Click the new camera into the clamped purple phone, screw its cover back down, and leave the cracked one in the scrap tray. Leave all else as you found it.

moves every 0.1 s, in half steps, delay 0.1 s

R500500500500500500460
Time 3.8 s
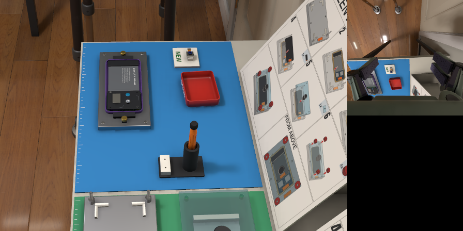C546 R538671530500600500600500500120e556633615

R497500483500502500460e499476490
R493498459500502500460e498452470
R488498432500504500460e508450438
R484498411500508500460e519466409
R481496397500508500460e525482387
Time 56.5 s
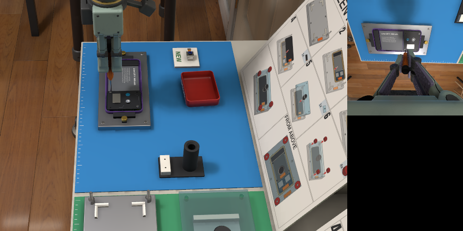C546 R478683460500600500488500401009e543639520

R500502500500612500500e500500500
R500500500500614500500e501486504
R500498500499614499500e500490503
R500500500500612500500
R500500500500612500500e500502500
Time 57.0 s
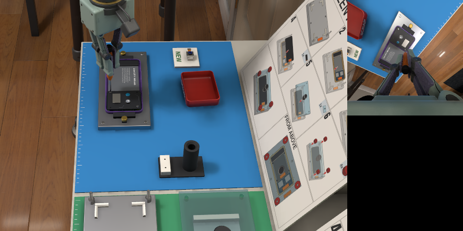C546 R478684460500600500409500458009e543640520

R500500500500606500500e501488504
R501498501499580499500
R500502500500546500500e501500501
R500506500500522500500
R500508500
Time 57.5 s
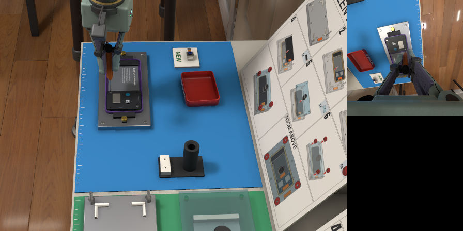C546 R478684460500600500401500517009e543638520

hold
hold
R500502500500476500500
R500502500500450500500
R500502500500422500500e500482506
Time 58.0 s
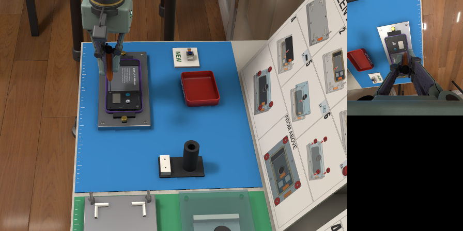C546 R478684460500600500400500500009e543638520

R500502500500402500500
R499502501500390500500e500474508
R499502501500386500500
R497502500500388500500e499474507
R497502500500386500500
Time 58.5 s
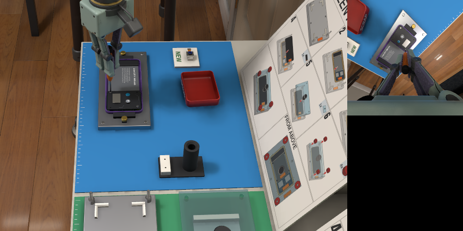C546 R478684460500600500441500419009e543632522

R497502500500388500500e496472507
R497502500499386501500e496468510
R499502499499388501500
R499502499499386501500
R499502499501386501500e499500499
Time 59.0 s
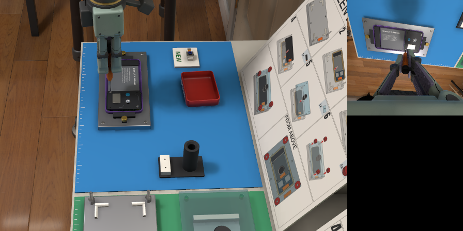C546 R477684460500600499537499407009e542625524

R497502497501386501500
R499502499500388500500e501512496
R499502499499386501500
R499502499499386501500
R500502497500388503500e500500500
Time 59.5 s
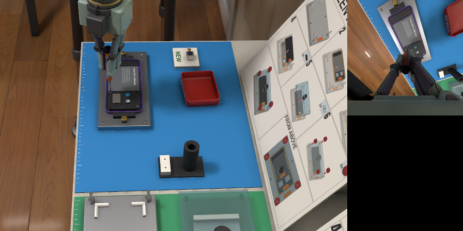C546 R477684460500600500598500482009e542625523

R500502497500386500500
R500502497499388501500e500500500
R500502497499388501500e503508500
R500502497499386501500
R501502499499386501500e503506500
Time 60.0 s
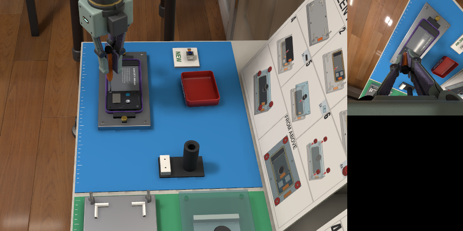C546 R477684460500600500566500575009e541625523

R501502499499394501500
R501502499499420501500e503506500
R499502499500452500500
R499498499500480500500
R500494500499498501500
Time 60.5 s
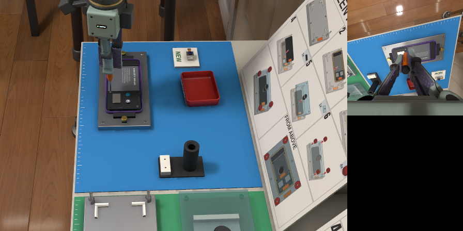C546 R478684460500600501513499599009e541626523

R501494501499522501500
R503496503500546500500
R501500501500578500500e506518497
R501500501500600500500
R500500500500612500500e503520494
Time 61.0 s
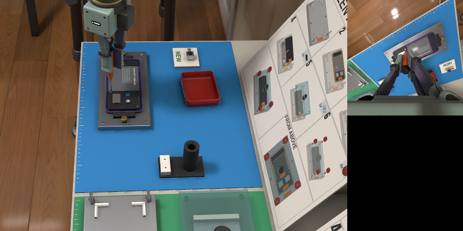C546 R478683460500600500559500581009e543629523

R500500500500612500500e500508497
R500500500499612499500
R500500500499614499500e503522494
R500500500500612500500
R500500500500614500500e501524493
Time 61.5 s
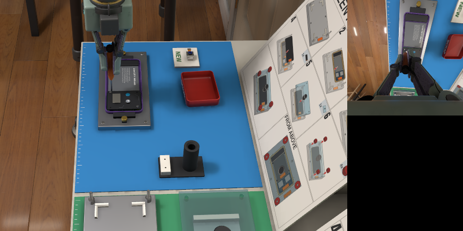C546 R478683460500600500600500493009e543634522

R500500500500612500500
R499500501500612500500e499520493
R500500500499612499500
R500500500499612499500e500510497
R500500500500612500500e499488501
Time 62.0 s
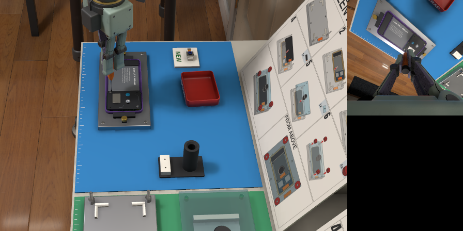C546 R478683460500600500548500412009e543640520

R500500500500614500500e500488503
R500500500500614500500
R500500500500614500500e500510497
R500500500500614500500e500490503
R500498500499614499500e500490503
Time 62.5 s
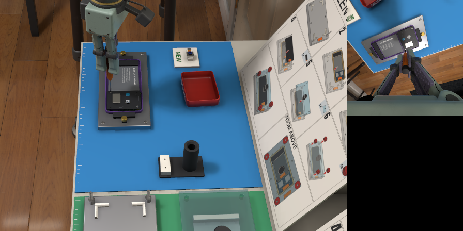C546 R478683460500600500451500413009e543639520

R500500500499614499500e500504500
R500502500500614500500e500510497
R500500500500614500500e500490503
R500498500500606500500e500488503
R500500500500580500500
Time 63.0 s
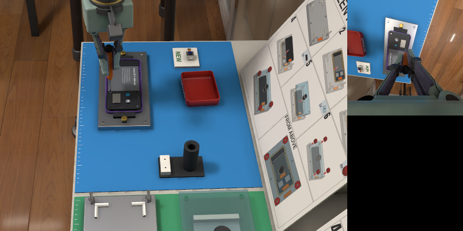C546 R478683460500600500400500494009e543638520

R500502500500548500500
R500506500500522500500
R500506500
R500506500
hold
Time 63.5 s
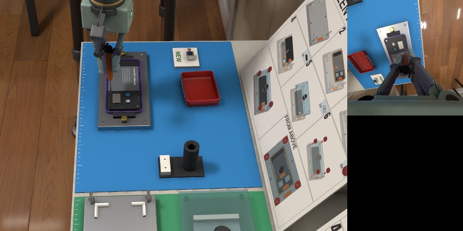C546 R478684460500600500401500517009e543640520

hold
R500502500500478500500
R500502500500452500500e501488504
R500502500500420500500
R500502500500398500500e501480507
R499502501500390500500e500474508
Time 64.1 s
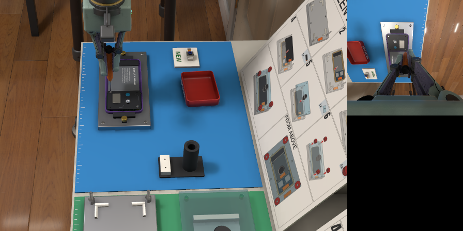C546 R478684460500600500403500476009e543637521

R499502501499386501500
R497502500500388500500e499474507
R497502500501386501500
R497502500500388500500e494470506
R497502500500388500500
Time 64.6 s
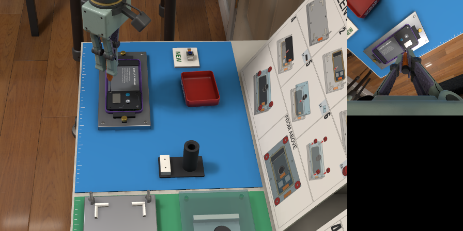C546 R478684460500600500468500405009e543630523

R499502499499388501500e494468509
R499502499500384503500
R499502499499386501500e499494501
R497502497500388500500
R497502497500388500500
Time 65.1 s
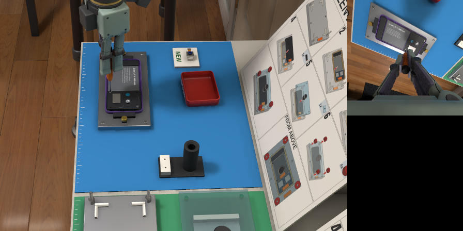C546 R477684460500600500563499423009e542625523

R499502499500386503500e501506499
R499502499499386501500
R500502497499386501500e503508500
R500502497499388501500e501508499
R500502497499388501500
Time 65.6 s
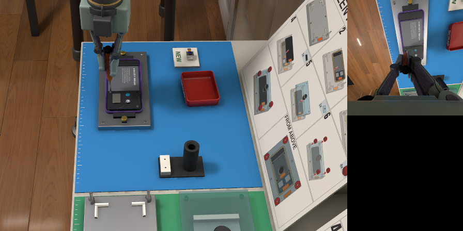C546 R477684460501600500599499513009e541626523

R500502497499386501500e501500501
R500502497499386501500e503506500
R501502499499388501500
R501502499499394501500e504506501
R501502499499420501500
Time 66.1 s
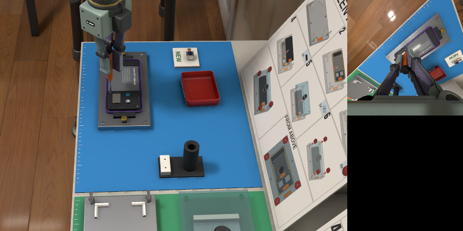C546 R478684460500600500542500591009e542626523

R499502499500452500500
R499498499500480500500
R500494500499498501500
R501494501499522501500
R503496503499546501500
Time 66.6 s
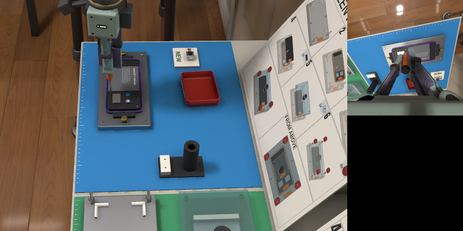C546 R478684460500600500515500599009e542626524

R501500501500576500500
R501500501500600500500e504526493
R500500500500612500500e500512494
R500500500499612499500
R500500500499612499500e500516494
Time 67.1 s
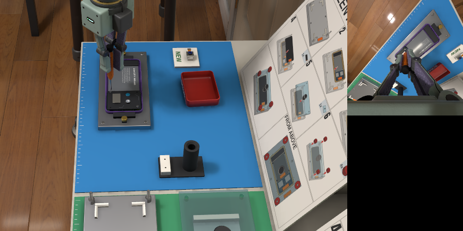C546 R478683460499600500580501559009e543631522

R500500500500612500500
R500498500501612499500
R500500500500614500500e500526492
R500502500499612499500
R500500500499614499500e501520496
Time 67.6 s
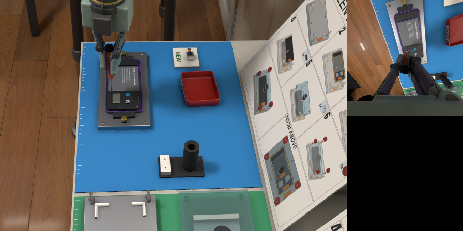C546 R478683460499600500593501464009e543638521

R500500500500614500500e500518494
R500500500500612500500e500490503
R500500500500612500500e500488503
R500498500499614499500e500500500
R500500500500614500500
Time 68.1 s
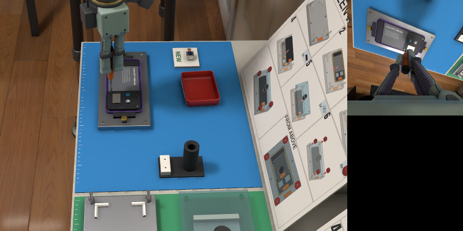C546 R478683460500600500519500402009e543639520

R500502500500612500500e500492503
R500500500500614500500e499482504
R500498500499614499500
R500500500500612500500e501518496
R500502500500616500500e501496501
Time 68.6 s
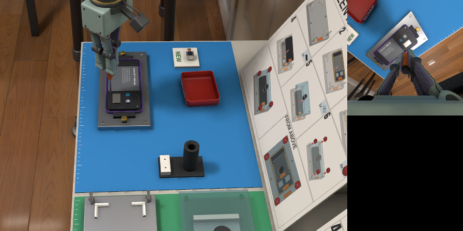C546 R478683460500600500427500432009e543640520

R500500500500612500500e501488504
R500498500500608500500
R500500500500578500500e499512496
R500502500500548500500
R501504501499520499500
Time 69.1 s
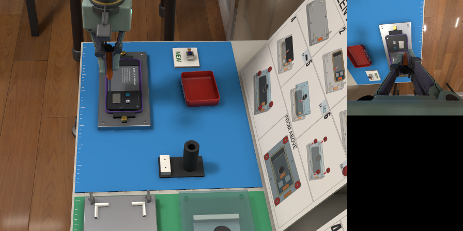C546 R478684460500600500401500511009e543640520

R500506500
R500506500
R500502500500500500500
hold
hold
R500502500500478500500
